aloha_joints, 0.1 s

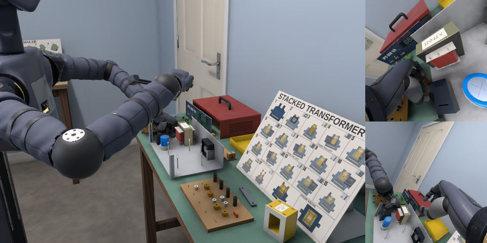R joints 81 44 -75 104 121 -27 -25, 531 17 1092, 8 66 -75, 33 69 64, 7, tips 15 31 124, 16 62 125, 6 44 75, -9 40 66, -21 39 60. L joints 67 56 -88 117 33 -83 96, 511 265 816, 0 1 -100, -88 -47 0, 16, tips 17 -25 106, 17 -69 107, 6 -44 74, -10 -40 66, -22 -39 60. Torso joints 648. Base. Camera 477 -1007 1397, 7 93 -37, 100 -8 -2
[1.166, 0.984, -1.544, 2.043, 0.573, -1.442, 1.676, 0.17, 0.017, -0.025, 0.106, 0.017, -0.069, 0.107, 0.006, -0.044, 0.074, -0.010, -0.040, 0.066, -0.022, -0.039, 0.060, 1.421, 0.762, -1.311, 1.811, 2.106, -0.473, -0.443, 0.07, 0.015, 0.031, 0.124, 0.016, 0.062, 0.125, 0.006, 0.044, 0.075, -0.009, 0.040, 0.066, -0.021, 0.039, 0.060, 0.648, 0.000, 0.000, 0.000]

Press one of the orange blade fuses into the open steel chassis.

[1.165, 0.983, -1.544, 2.043, 0.573, -1.442, 1.676, 0.12, 0.017, -0.030, 0.107, 0.017, -0.065, 0.108, 0.006, -0.044, 0.074, -0.010, -0.041, 0.065, -0.021, -0.039, 0.059, 1.420, 0.762, -1.311, 1.811, 2.106, -0.473, -0.443, 0.07, 0.014, 0.031, 0.124, 0.016, 0.063, 0.126, 0.006, 0.043, 0.075, -0.009, 0.040, 0.066, -0.021, 0.039, 0.059, 0.648, 0.000, 0.000, 0.000]
